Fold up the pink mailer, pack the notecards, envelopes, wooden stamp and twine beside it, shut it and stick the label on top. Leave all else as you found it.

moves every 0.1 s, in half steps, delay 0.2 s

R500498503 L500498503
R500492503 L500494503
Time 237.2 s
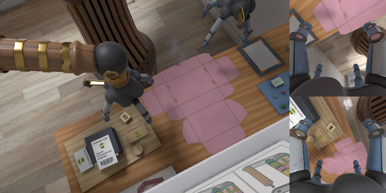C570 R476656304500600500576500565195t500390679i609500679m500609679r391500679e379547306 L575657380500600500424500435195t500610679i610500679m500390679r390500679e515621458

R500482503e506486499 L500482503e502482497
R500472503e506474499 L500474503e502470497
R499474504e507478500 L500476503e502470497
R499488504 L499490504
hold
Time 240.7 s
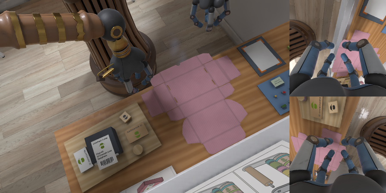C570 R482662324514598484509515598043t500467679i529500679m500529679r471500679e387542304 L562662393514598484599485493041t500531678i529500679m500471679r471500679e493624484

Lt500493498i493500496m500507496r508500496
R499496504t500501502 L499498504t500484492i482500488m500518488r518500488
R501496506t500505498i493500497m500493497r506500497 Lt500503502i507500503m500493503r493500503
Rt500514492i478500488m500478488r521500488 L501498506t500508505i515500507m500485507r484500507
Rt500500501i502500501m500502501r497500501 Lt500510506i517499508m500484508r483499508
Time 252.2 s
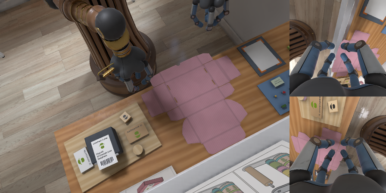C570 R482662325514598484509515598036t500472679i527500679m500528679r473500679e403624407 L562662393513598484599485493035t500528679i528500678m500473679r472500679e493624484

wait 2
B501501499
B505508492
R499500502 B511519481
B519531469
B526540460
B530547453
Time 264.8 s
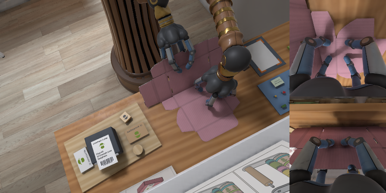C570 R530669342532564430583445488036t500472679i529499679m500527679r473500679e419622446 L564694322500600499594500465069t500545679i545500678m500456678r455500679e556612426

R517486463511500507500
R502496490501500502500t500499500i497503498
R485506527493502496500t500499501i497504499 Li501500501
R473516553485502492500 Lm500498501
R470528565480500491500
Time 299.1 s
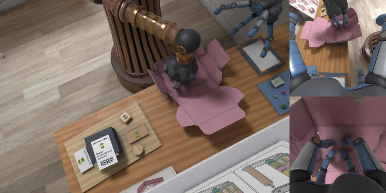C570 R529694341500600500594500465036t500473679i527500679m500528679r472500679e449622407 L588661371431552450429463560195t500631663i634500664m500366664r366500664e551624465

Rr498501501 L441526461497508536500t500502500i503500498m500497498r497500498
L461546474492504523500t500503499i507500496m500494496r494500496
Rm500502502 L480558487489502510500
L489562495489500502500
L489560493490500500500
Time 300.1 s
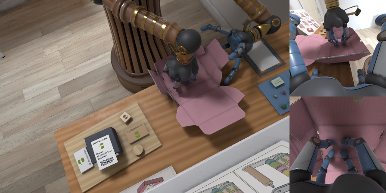C570 R529694341500600500594500465036t500472679i527501679m500527679r472500679e449622407 L566677357412516456455445570195t500633663i633500664m500367664r367500664e559621451

Ri502501501 L463500483
Rm501503501 L465500490
Ri502500501 L469498499
L473496510
Ri502499501 L477498519
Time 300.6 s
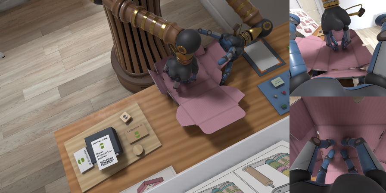C570 R529694341500600500594500465036t500472679i528501679m500527679r472500679e449622407 L556678353412517456454445570195t500633663i633500664m500367664r367500664e554622454

L479494518500500502500
Rm501504501 L478492513501500502500
L483486504507500504500
Ri502498501 L489480495513502505500
Rm500503502r497501501 L495476488515502506500m499503502
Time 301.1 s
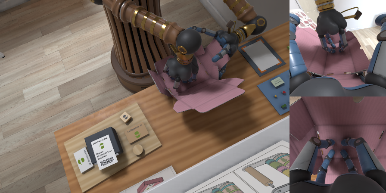C570 R529694341499600500594501465036t500472679i528501679m500527679r472500679e449622407 L551676356412518455453445569195t500633663i633500664m501365663r367500664e550623461

L497476485516502504500m499504502
L497472485517502498500m500504502
L497470485521502489500
Rt500501499 L496478489517502490500m501504502r501502501
Rr499500500 L498488493r502502501
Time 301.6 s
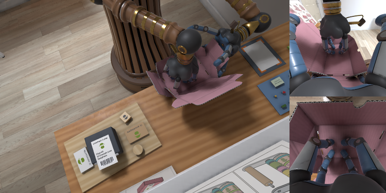C570 R530693341500600500594500465037t500471679i528500679m500527678r471500679e449622406 L551671354413523457453435560195t500633663i633500664m499365663r365499663e550623461

L499494498500500498500m502504502
Rt500501500 Lr504502502
Rr500500501
Rm500505502 Lt500499501i499500500r502501501
Rr501500500 Lt500493506i493500504m501501500r500501500
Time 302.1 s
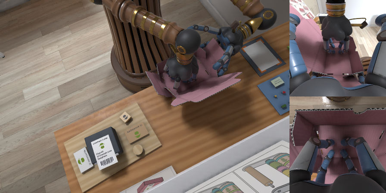C570 R530693341501600500594499465035t500472679i528500678m500527678r471500679e448622407 L551669352414531460450433555195t500633663i633500664m499366664r365500663e549624461

Ri502500502m500505503 Lt500488509i488500508m501500500r500501500
Rm499506503 L498498500500502500500t500488509i488500508r501500500
Lt500490507i488500508r501500500
Rr501500500 Lt500492505i488500507m501500500
Lt500492505i488500506
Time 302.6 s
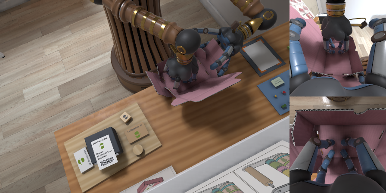C570 R530693340501600500594499465035t500473679i528500679m500527679r471500679e448622407 L551670353413531460451433555195t500620673i622500671m499365663r364500663e550623460

Rt500499500r502500500 Lt500494504i489500504r500501500
Ri503499502 Lt500494502i490500502r500501500
Rt500499501r502499500 Lt500495501i490500501
Rm499507503 Li494500500m501500500
Li495500500r500501500
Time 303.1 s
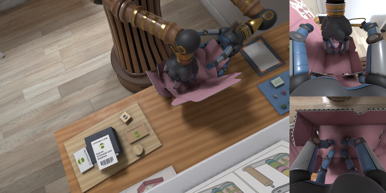C570 R530694340501600500594499465035t500473678i528500679m500527679r472500679e448622407 L551670353413531460451433555195t500609679i604500679m499364663r363499662e550623460

Li496500500
Ri503499502
Rt500498501 Li498500500
Rr499500501 Lt500502499
Lt500505498i490500502m500508505r508501505
Lt500492502i471500503m500524513r523501513
Lt500476504i452500498m501542518r542501518
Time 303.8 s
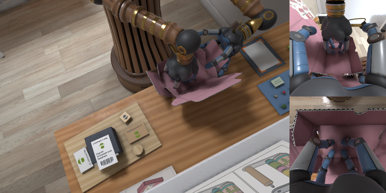C570 R529694340500600500594500465035t500473679i528500679m500527679r473500679e449622407 L551670352413531460451433555195t500608679i596500679m500363662r362499662e550623460

Rt500498501r498500500 Lt500469505i450500494m501551519r551500519
Rt500498501m500508503 Lt500477502m500546513r546499514
Ri506501503 Lt500478502i479500492m497549508r551498509
Ri506502503m502509503 Lt500486501i492500496m494541504r543495505
Ri507502503 Lt500525496i560500505m495506502r508496502
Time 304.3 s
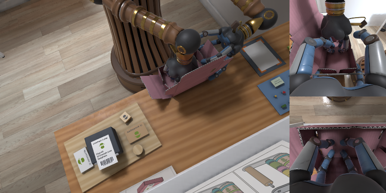C570 R529693340500600500594500465034t500472679i526498678m498526678r472500679e449622407 L552670353414532461450433555160t500576683i538500675m507397677r394506677e550623460

Rr501500500 Lt500529495i561500507m491503502r504489502
Ri508503503m503509504 Li551500502m490504502r505487502
Rt500497501 Lm490509502r510488503
Ri508502503 Lt500501499i508500498m490512503r513491503
Lm489515503r515490503
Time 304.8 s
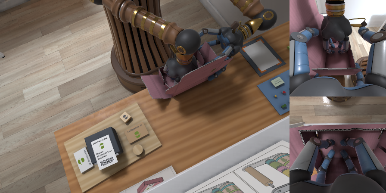C570 R529694340500600500594500465036t500473679i527500679m499528679r472500679e449622407 L551670352413530460451433555180t500595680i592500680m507396676r396505676e550623460

Li503500499m489517504r518489504
Ri507502503m502507503r499500500 Lm488518504r519488505
Li502499499m487520504r521488505
Rt500497501 Lm486522504r523487505
Rt500496502 L500498500m485523504r524487505
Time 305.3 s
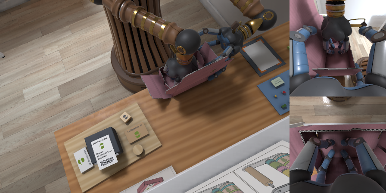C570 R529694340500600500594500465036t500473678i527500679m500529679r473500679e448622407 L551669352413530460451432555181t500596679i596501679m505396676r395503676e550623460

Rm503506503 L500500500m484525505r526486505
Lm484526505r527485505
Ri508502503 L500500500m483527505r529484505
Li500499500m482528504r530483505
L501500502m481529504r531482504
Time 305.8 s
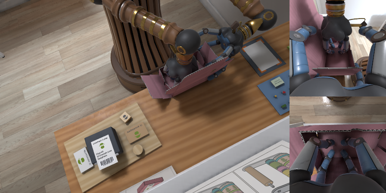C570 R529694340500600500594500465036t500473678i527500679m500529679r472500679e449622407 L551670352413530461451433555179t500596679i597500678m505397677r397504676e550623460

Lm480530504r532482504
L502502500i499499501m479532504r533481504
Rm503505503 Lm479533504r534480504
Lm478533503r534479504
Rt500496502 Lm477534503r535478504
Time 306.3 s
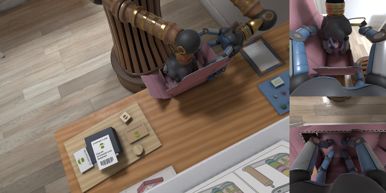C570 R529694340500600500594499465036t500473679i528500679m500529679r472500679e449622407 L552670352413530460451433556177t500596679i596500679m505399677r399505677e550623460

Lm476535503r536477504
Rt500496502i506501503m504505503 Lm475535503r537477504
Li500498500m474536503r538476504
Ri505501503 Lm474537502r539475503
Lm473538502r540474503
Lm472539502r541473503
Lm471539501
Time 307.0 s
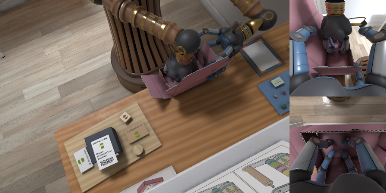C570 R529693340501600500594499465036t500472679i529500679m500528680r472500679e449622407 L552670353413531461451433556176t500596679i596500679m505400677r399505677e550623460

Rm504506502 Li500499499m470540501r542472502
Ri504501503 Lm470541501r543471502
Ri504501502 Lm469542501r544470502
Lm468543500r545469501
Rt500497501i504501502m503505501 Lm467543500r545469501
Lm467544500r546468501
R495514505t500496501i505501501r499500500 Lt500502500i503499500m466543500r545467501
R492488506498498500500t500490501i511501501m502510501r494500500 Lt500508500i510499500m464538503r539465504
R488450507494498499500t500489501i512500501m501511501 Lt500511500i515499500m463533505r534464506
R488416505492498498500t500496500i505499500m499504500 L499500504t500508500i515499499m462533505r531463505
R485408505493498496500t500502499i498499499m497498499 Li510499499m462533505r533462504
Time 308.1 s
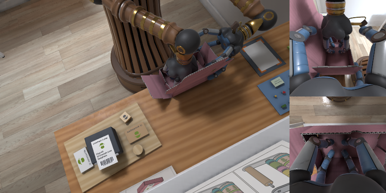C570 R529693341501600500594499465045t500468680i532501680m503533680r471500678e448622407 L552670352413531461451433555180t500599679i598500679m506400677r401505678e550623460

R470410497491498494500t500504499i496499499m498496499 Lm462535504r535462503
R451416490492498490500 Li501500499m462536504r535462503
R432428482494498484500 L496502501m462535503r533463502
R418444472494498480500 Li499499500m462534503r532463502
R410470464501498478500i499500500m499499500 Li499499500m462534502r532463502
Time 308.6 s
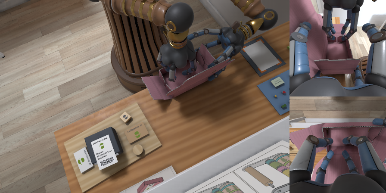C570 R523670340507599492594491467050t500466679i535500679m501535679r466500679e442624414 L552670353414531460451433556193t500607679i612500678m504395680r396503680e550623460

R405498457508496477500 Li498499500r531463501
R406514455511496480500 Li497499500m463534502
R408518455511496480500 Lr531463501
R408518455511496478500 Li498499500m463533501r530463501
R409520458511496478500
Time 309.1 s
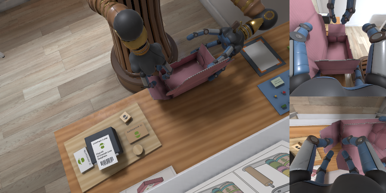C570 R500664330527596495591473468048t500466679i534500679m500534679r466500679e433625422 L552670352414531460450433556193t500607679i609500678m503394680r395503680e550623460

R423530463510496482500 Lm464532501r529463501
R441542471509498488500 Lm464531501
R467552484507500496500 Lr529464500
R488560497504500501500 Li501499500r528464500
R509548506501500502500 Lm465530501
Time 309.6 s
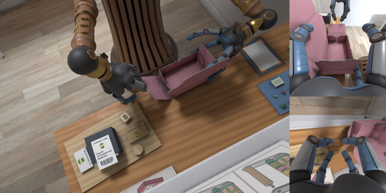C570 R479671320544589506586460468048t500466679i534500679m500534679r466500679e431624418 L552670352414531460450433555192t500607679i606500679m502395679r395502680e550623460

R527526515 Lm465530501r527464501
R536496521496502507500 Li502499500
R538474521490504514500 Lm465529501r527465501
R540464522487504521500 Lr526465501
R541466524486502525500
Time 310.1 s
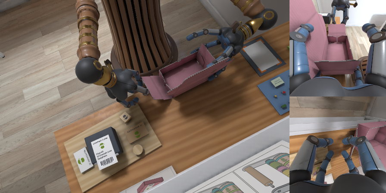C570 R482681322543590507586462467048t500466679i534500679m500534679r466500679e431625419 L552670352414531460450433555193t500607679i606500679m501395679r395502679e550623460

R545470525488502526500 Li502499499m465529501
R549478526492504523500 Lr525465501
R555484528495504521500
R557488528495502519500 Lm465528502
R557492526498502516500 Li503499499r524465502
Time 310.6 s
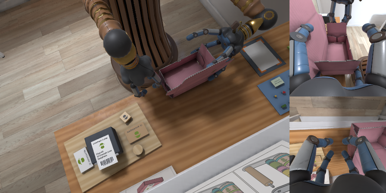C570 R493673327522597496592478468048t500466679i534500679m500534679r466500679e432625422 L552670352414531460450433555193t500607679i606500679m501394679r395501679e550623460

R558496524499500514500
R555502521499500512500
R553506519500500510500i501502500
R538520515500500508500 Lm466528502
R519540509 Lr526467502
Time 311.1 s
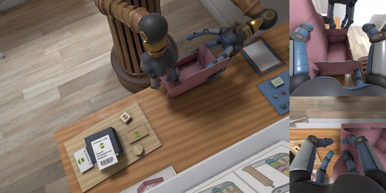C570 R508672334507600494594492467048t500466679i532498679m500534679r466500679e438624416 L552669352414531460450433555194t500607679i607500679m501394679r392500678e550623460

R503552503502502500500i504503501
R498554500504502501500 Lr527467502
R495552495i504501501 Lm466528502
R493550494502500500500i504500502
R493534496i501499501m499500500
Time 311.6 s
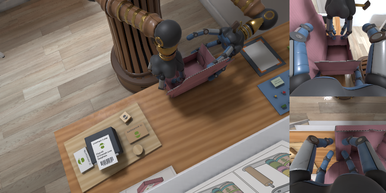C570 R513681336502600496594497466048t500466679i532501677m500534679r466500679e441624413 L552669352414531460450433555194t500607679i607500679m501393679r392499678e550623460

Ri499499500 Li501499499m466527502r527468502
R496502499
Rm498499499
Ri498499500m497498499 Lr527468502
hold
